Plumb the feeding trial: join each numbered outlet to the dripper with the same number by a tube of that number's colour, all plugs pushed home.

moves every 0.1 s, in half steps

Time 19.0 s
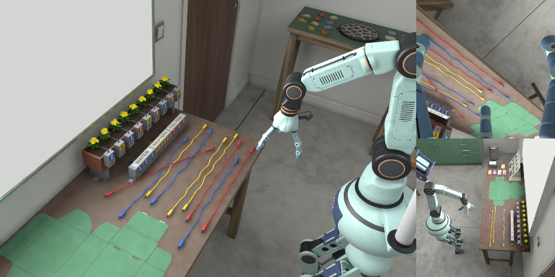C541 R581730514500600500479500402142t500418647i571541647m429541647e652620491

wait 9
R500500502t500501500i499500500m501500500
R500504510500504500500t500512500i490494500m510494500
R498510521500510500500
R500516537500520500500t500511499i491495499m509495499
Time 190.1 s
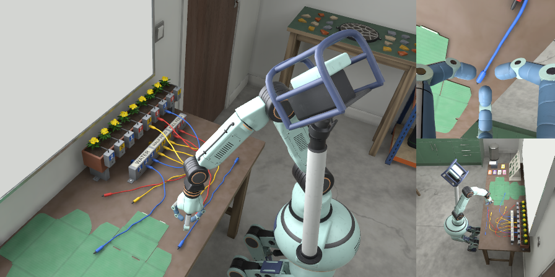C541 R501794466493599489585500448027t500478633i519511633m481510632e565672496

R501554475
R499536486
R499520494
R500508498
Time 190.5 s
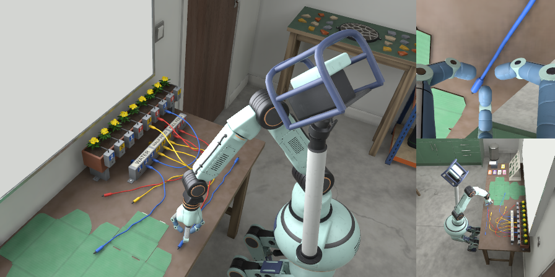C541 R501803462493599488586500448027t500478633i519511633m481510632e559676493

R500502500
hold
hold
R500500498
R499502494
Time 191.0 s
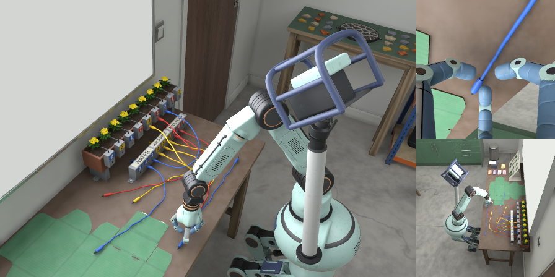C541 R501803461493599488586500448027t500478633i519511633m481510632e559676493

R500502490500498500500
R499502488
R499502488
R499502488500498500500
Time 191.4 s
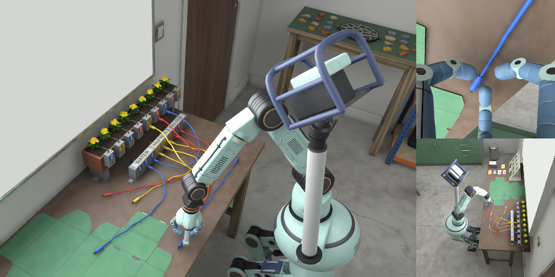C541 R501804459493599488586500449027t500478633i519511633m481510632e558676492

R500502490
R500504490
R498508492
R499510496
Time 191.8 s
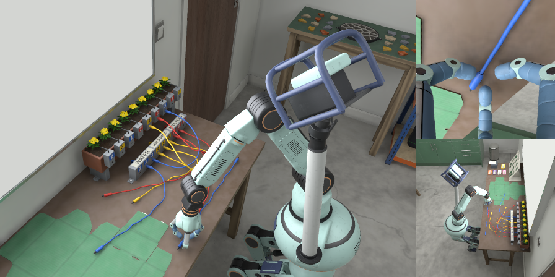C541 R501805457493599488586500450027t500478633i519511633m481510632e557677491

R500510498
R500510500
R500508500
R500508502
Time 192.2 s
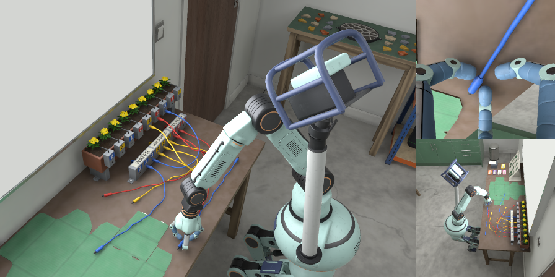C541 R501807457493599488586500450027t500478633i519511632m481510632e556678490

R500508500
R500506500
R500500500
hold
Ri501500502
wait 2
Ri501501502
Rt500505500i496498501m504498500
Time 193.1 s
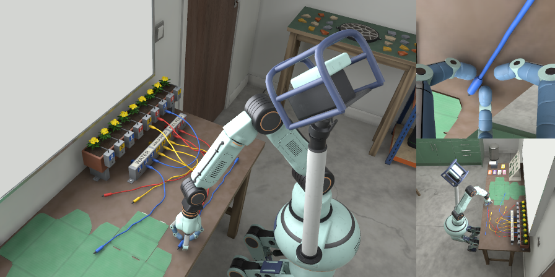C541 R501807457493599488586500450026t500479633i518510632m481510632e556678490

hold
Rt500505500i496497500m504498500
Rt500504500i496497500m504498500
Rt500504500i496497500m504498500
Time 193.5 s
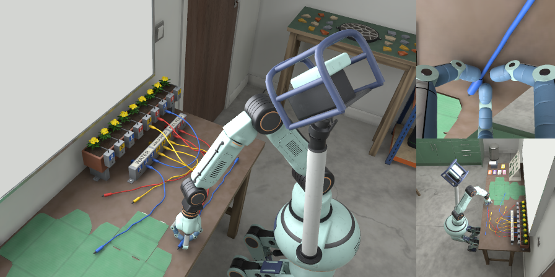C541 R501807457493599488586500450014t500485633i513507632m486508632e556678490

Rt500504500i496498500m504498500
Rt500504500i496498500m504498500
Rt500499500i496498500m500499500
Ri496498500
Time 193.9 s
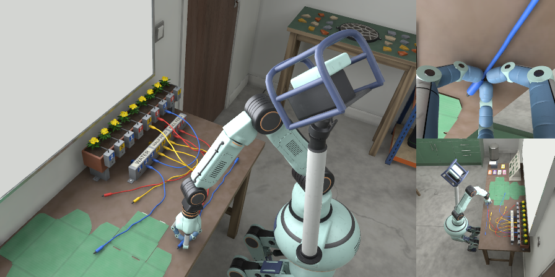C541 R501807457493599488586500450009t500486633i508505633m488507633e556678490

Ri496497500
Ri496497500
Ri495497500
Ri495497500
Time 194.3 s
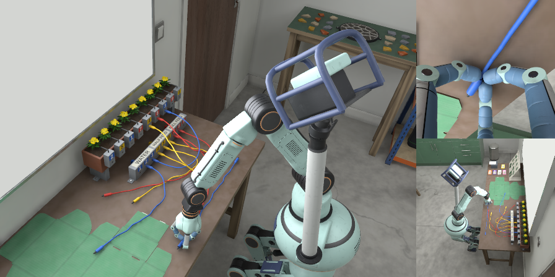C541 R501807457493599488586500450007t500485633i505502633m488507633e556678490

Ri495497500
Rt500511493i488493488m513493490
Rt500520485i478487473m524486477
Rt500527476i472484458m529483465
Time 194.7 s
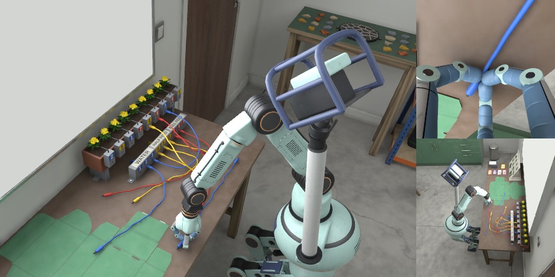C541 R501807457493599488586500450001t500487632i503502633m492505630e556678490

Rt500523481i474485466m525486473
Rt500519486i477486473m521488479
Rt500516489i480488479m517489483
Ri479487479m518489483
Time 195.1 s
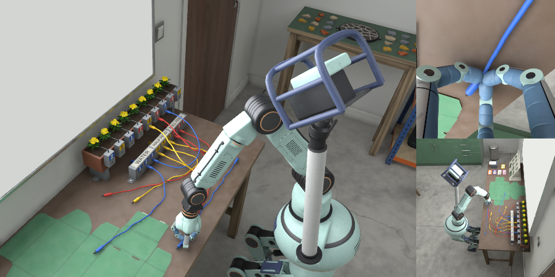C541 R501807457493599488586500450000t500488632i503502633m493505631e556678490

Rt500517488i479487478m519489482
Ri478487476m519488480
Rt500518486i477486475m520488479
Ri477486474m520487479
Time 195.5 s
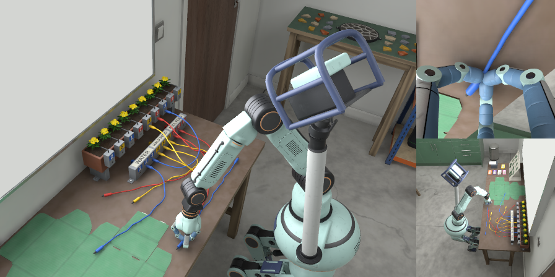C541 R501807457493599488586500450000t500488632i503503633m493505632e556678490

Rt500519486m521487478
Rt500519485i476485472m521487477
Rm522486476
R500500500t500520484i475484470m522486475
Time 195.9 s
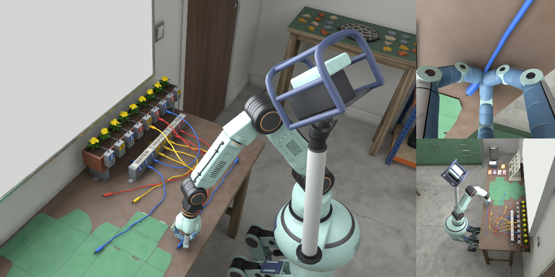C541 R501807457493599488586500450000t500489632i503503633m493505632e556678490

R500498500m523486475
R500494500t500521483i474484469m523485474
R500484500i474483468m524485473
R500474500t500522482i473483467m524485472
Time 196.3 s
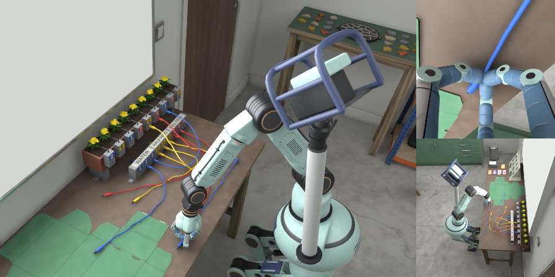C541 R501805457493599488586500450000t500489632i503503633m493505632e557678491

R500468500i473483466m524485471
R500470500
R500482500t500519485i475484472m522486476
Rt500516488i479486478m518488482
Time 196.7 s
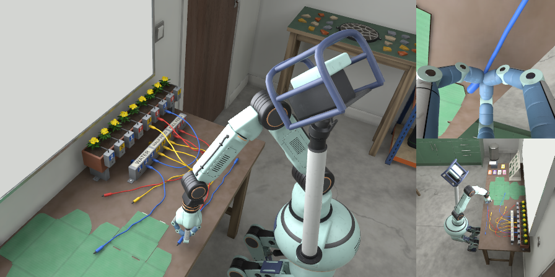C541 R501800457493599488586500450000t500489632i503503633m493505632e560675492

Rt500513491i482488483m514490486
hold
R500498500m515490486
R496494509500504500500
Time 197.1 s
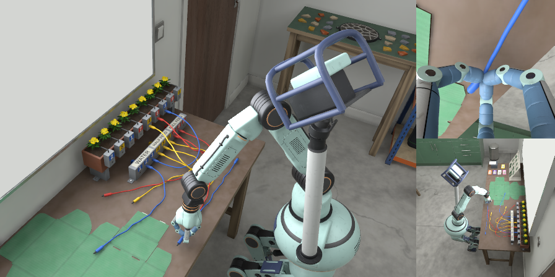C541 R501800457493599488586500449000t500489633i503503634m493505632e560675492

R490488521500510500500
R482482537498520502500
R474476551498532502500
R469476562498544502500
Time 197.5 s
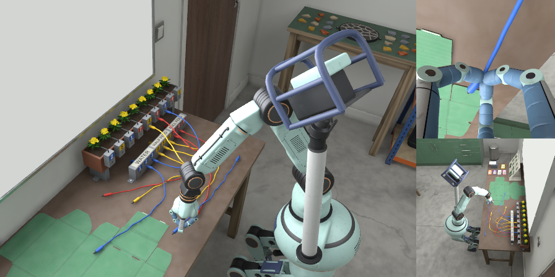C541 R496795466490599489575500434000t500489633i503503634m493505632e562673495

R465480571498552502500
R462486576498556502500
R464492576498556502500
R464496576500558502500
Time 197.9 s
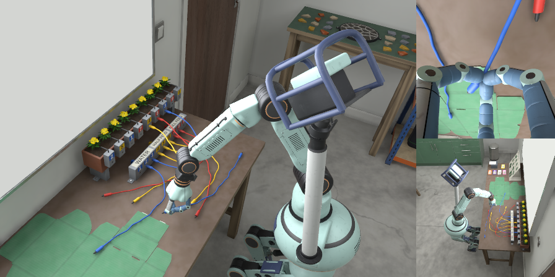C541 R488793483484598492541500409000t500489633i503503634m493505632e563673500

R461498574501556504500
R461502574501556504500
R461504574501556504500
R459506575501558504500
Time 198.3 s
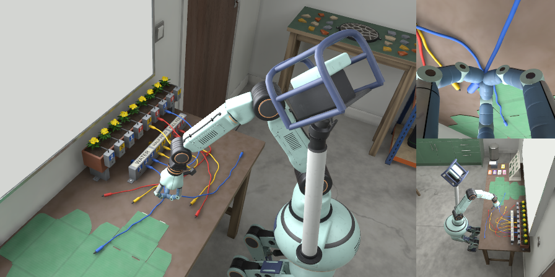C541 R479793500480598500499500400000t500489633i503503634m493505633e559676504

R459508575501556504500t500515489i481487480m516489484
R458514577501550504500
R456518577501542504500
R457520575502530502500
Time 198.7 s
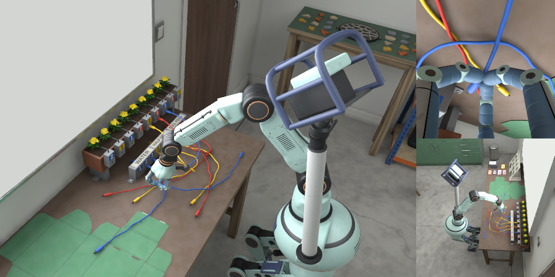C541 R470796517480598507464499407000t500489633i503503634m493505632e553681509

R460520568502518502500t500517487i478486476m519488480
R467520553500508502500
R474516539t500515490i481488481m516490485
R483512524t500513491i482488483m515490486
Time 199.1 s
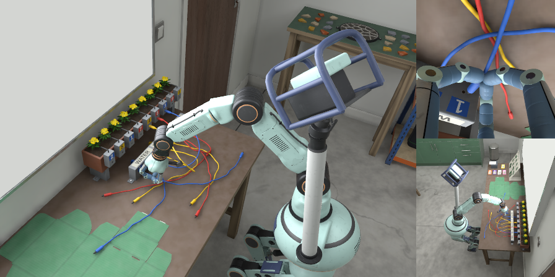C541 R463800527480598508459499409000t500489633i503503634m493505633e547688513

R490506512
Ri482488482
R498502500502502500500t500514490
hold
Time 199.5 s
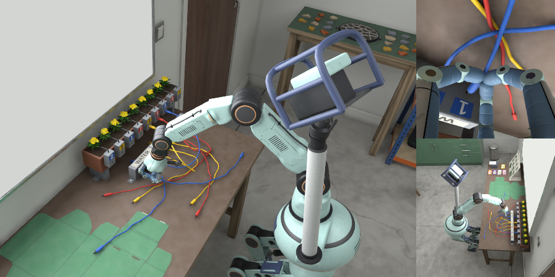C541 R462801528480598509458500409000t500489633i503503634m493505633e546690514

R500500500500500500500
hold
hold
hold
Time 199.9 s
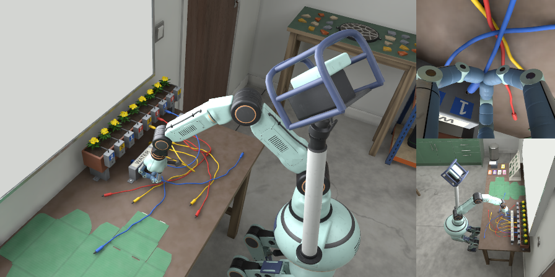C541 R462801529480598509459500409000t500489633i503503634m493505633e546690514

hold
hold
R500502500500504500500
R498502500500506502500
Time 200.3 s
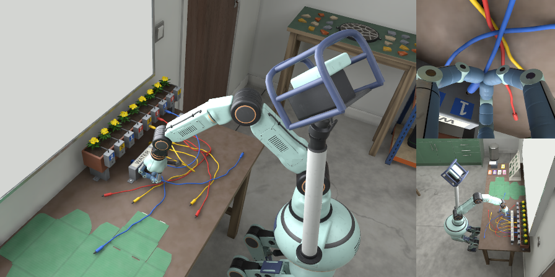C541 R462801529480597509457500410000t500489633i503503634m493505633e546690514

R496502501
R496502501
R496504501
R494504501
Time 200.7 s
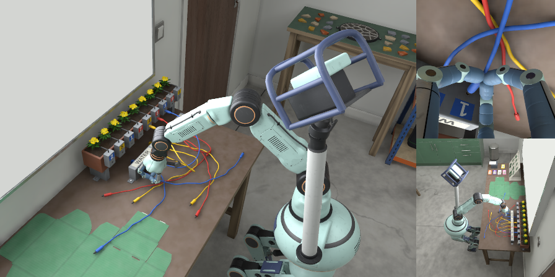C541 R461802529479597510456500410000t500489633i503503634m493505633e545690514

R492504502500500502500
R490502502503500503500
R491500504504500507500
R493500504504500509500
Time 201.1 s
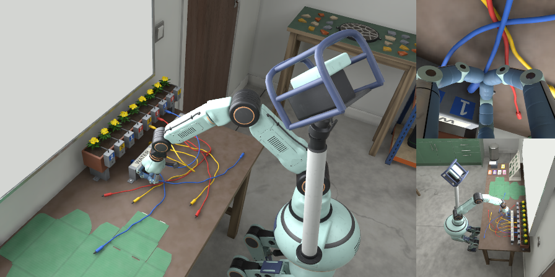C541 R459802529476596512456500410000t500489633i503503634m493505633e544691513

R491500506507500511500
R489498505507500511500t500516488i479486478m518488482
R487498505505500511500t500518486i476485474m521487478
R487500507505500511500t500521483i474484469m523485474
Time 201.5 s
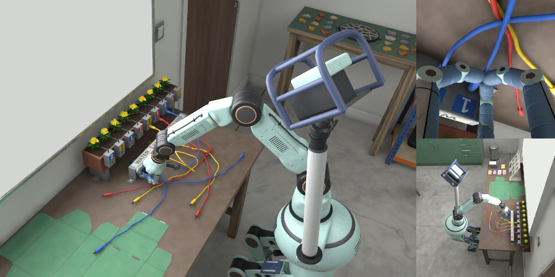C541 R458803530469594515456500410000t500489633i503503634m493505633e546690513

R483498508505500511500t500523480i472482464m525484469
R481498508505500511500t500524478i471481460m527483466
Rt500525476i470481457m528482463
R481496506
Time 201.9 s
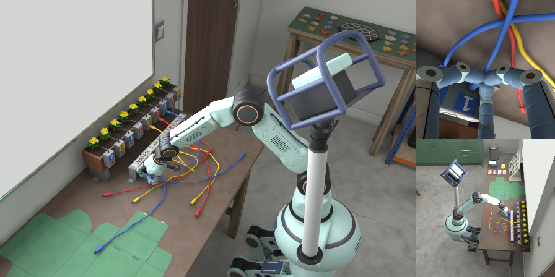C541 R457802530464592518456500410000t500489632i503503633m493505632e546689513

Rt500525477i470481458
hold
R489498505i470481459m527483464
R496498501500500500500t500518484i478486472m521487475
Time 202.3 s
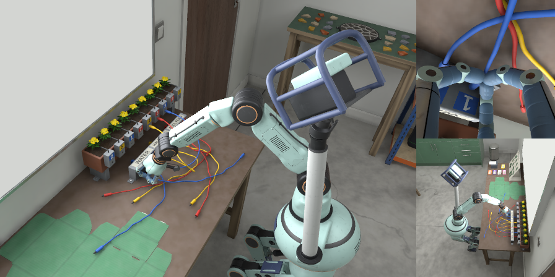C541 R457802530464592518456500410000t500490632i503503633m493505633e546689513

R502500500t500502495i497497491m504496492
R505500497t500491500i514506499m490504500
Rt500489501i517508500m488505501
R507498496t500489502i518509502
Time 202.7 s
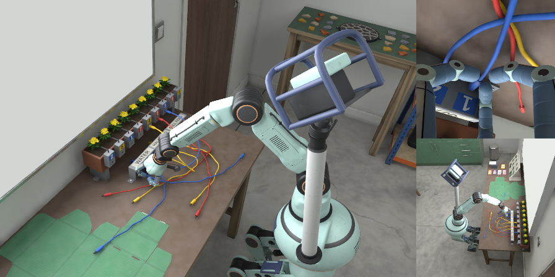C541 R458802530464592518456500410019t500481632i514508632m485508632e546688513

R507494496t500495501i509505501
R515486495t500499500i502501500
R525476494500504498500
R544462496497514497500t500501500
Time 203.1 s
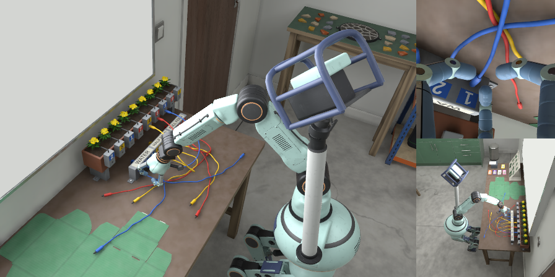C541 R462798529465592518453500412027t500478632i519511632m482510633e550685512

R564452500497524497500
R582448508497536495500
R594448516496548493500
R600452527494556493500
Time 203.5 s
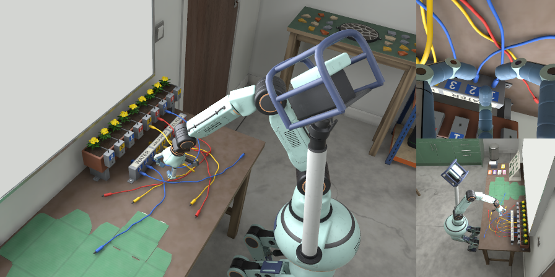C541 R481787532475594524429499429027t500479633i519511632m481510633e562674510

R604458534492560493500
R605466540492562493500
R606470544492564493500
R607476546490564494500
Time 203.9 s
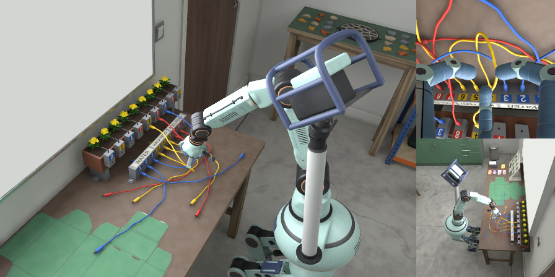C541 R504780541490596527405499468027t500479633i519511632m481510633e576666510

R607482548489562496500
R607490550489562496500
R606498552491562498500
R604510555491564498500
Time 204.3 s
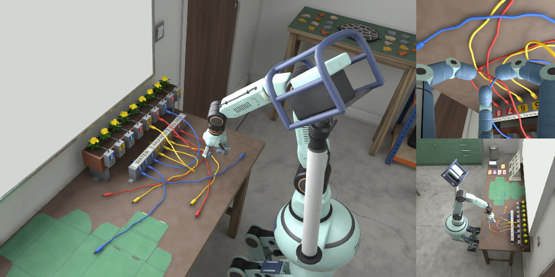C541 R527778551502598521401499514027t500479633i519511632m481510633e587662510

R602522555492562500500
R596540552492556502500
R587554548492548502500
R571566542496536501500
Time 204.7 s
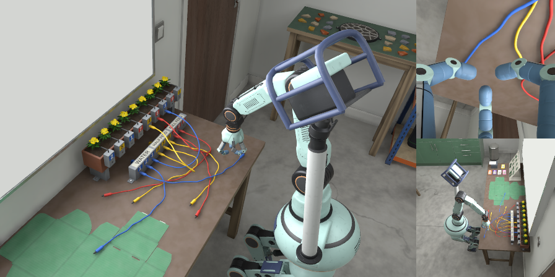C541 R548788562507599512414500551027t500479633i519511632m481510633e589662513

R557572534498526500500
R538566524
R524556517500504500500
R512538510
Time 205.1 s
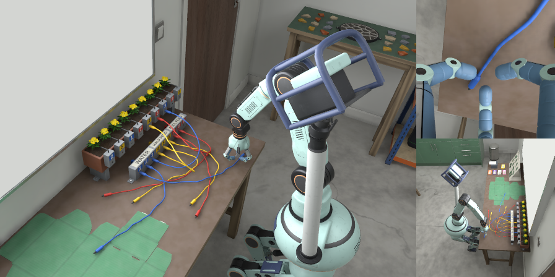C541 R555801567508599511419500559027t500479633i519511632m481510633e582667522

R505522503
hold
R500502500
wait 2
R500500502
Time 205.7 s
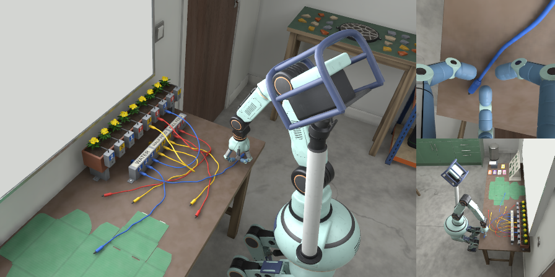C541 R556803568508599511419500559027t500479633i519511632m481510633e581668524

R502502508
R502502510500502500500
R502502510
R502504510500502500500
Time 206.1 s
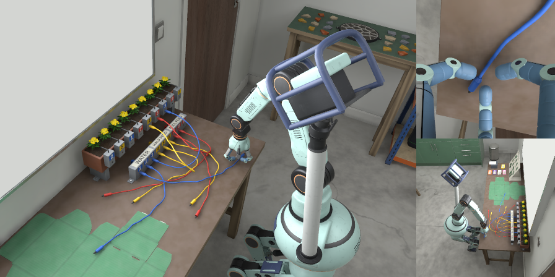C541 R556804570508599511420500559027t500479633i519511632m481510633e580668525

R503504512
R503504512500502500500
R502504510
R502506510500502500500
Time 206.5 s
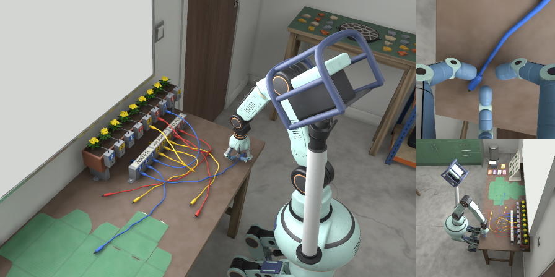C541 R557805572508599511420500561027t500479633i519511632m481510633e580669527

R501508506
R500508502
R500510500
R502510500
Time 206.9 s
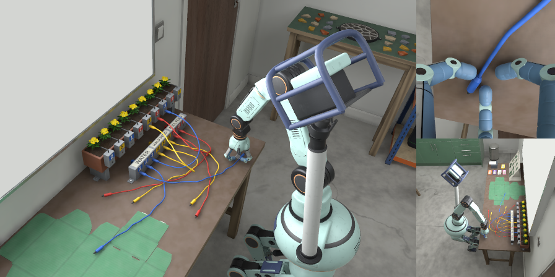C541 R557807573508599511421500561027t500479633i519511632m481510633e579670528

R500510500
R500508500
Ri500500501
R500500500i500500502
Ri501500503
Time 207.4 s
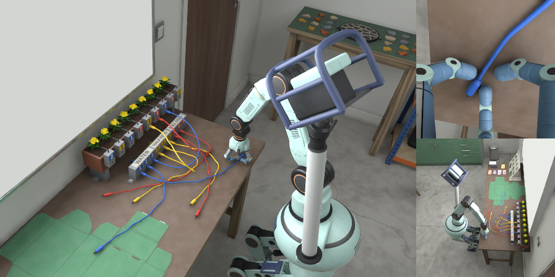C541 R557808572508599510421500561026t500479633i518510631m481510633e578671529

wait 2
Ri501501502
hold
R502502500t500505500i496498502m505497500
Ri496498501
R502502498t500505500i496498500
